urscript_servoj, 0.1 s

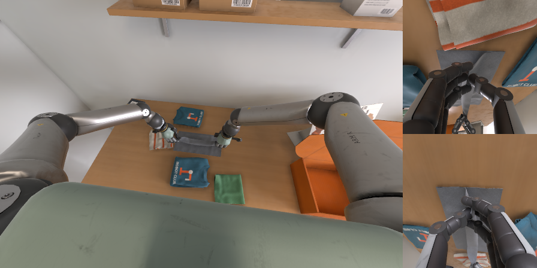R joints 81 15 -124 83 -42 -10 -24, 544 -52 888, 16 14 -98, -99 -1 -16, 0, tips 0 -3 143, 23 -5 144, 0 10 150, -23 -5 144. L joints 59 48 -90 85 -47 -8 -62, 547 227 888, 16 -30 -94, 99 1 17, 0, tips 0 6 143, 23 -3 145, 0 -11 147, -23 -2 144. Torso joints 920. Base. Head 7 57. Camera 125 11 1633, 53 7 -84, 13 -99 0
servoj([1.4144, 0.2705, -2.1631, 1.4485, -0.7327, -0.1772, -0.4137]) # right
rq_move(255) # right
set_thumb([0.000, -0.003, 0.143]) # right
set_index([0.023, -0.005, 0.144]) # right
set_middle([0.000, 0.010, 0.150]) # right
set_ring([-0.023, -0.005, 0.144]) # right
servoj([1.0314, 0.8369, -1.5686, 1.4865, -0.8187, -0.1400, -1.0844]) # left
rq_move(255) # left
set_thumb([0.000, 0.006, 0.143]) # left
set_index([0.023, -0.003, 0.145]) # left
set_middle([0.000, -0.011, 0.147]) # left
set_ring([-0.023, -0.002, 0.144]) # left
set_torso([0.920])
set_base([0.000, 0.000, 0.0000])
set_head([0.1288, 0.9992])

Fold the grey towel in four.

servoj([1.3882, 0.2721, -2.1716, 1.4604, -0.7141, -0.2104, -0.4128]) # right
set_thumb([0.000, 0.003, 0.140]) # right
set_middle([0.000, -0.005, 0.144]) # right
set_ring([-0.023, -0.004, 0.144]) # right
servoj([1.0045, 0.8421, -1.5806, 1.5065, -0.7896, -0.1787, -1.0882]) # left
set_thumb([0.000, 0.001, 0.141]) # left
set_middle([0.000, -0.004, 0.145]) # left
set_base([0.000, 0.000, 0.0001])
set_head([0.1300, 0.9983])
